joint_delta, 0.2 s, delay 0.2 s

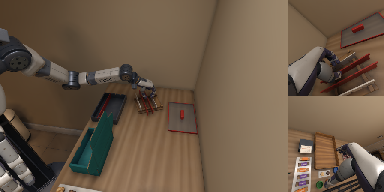R joints 125 6 -96 91 -92 84 -95, 513 90 457, 0 0 -100, 100 0 0, 96, tips 15 -12 123, 21 106 124, 4 106 125, -13 107 122, -28 104 102. L joints -21 33 50 95 24 -62 20, 305 722 72, 6 9 -99, -55 -83 -11, 22, tips 15 -28 124, 23 -66 125, 6 -65 126, -10 -40 66, -21 -39 59. Torso joints 759. Base. Camera 778 139 721, -50 57 -65, 75 66 0

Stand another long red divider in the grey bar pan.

R500500500500500500500500 L503494493487494517498489t500495500i500505500m500506500r500500500l500500500 B500500500
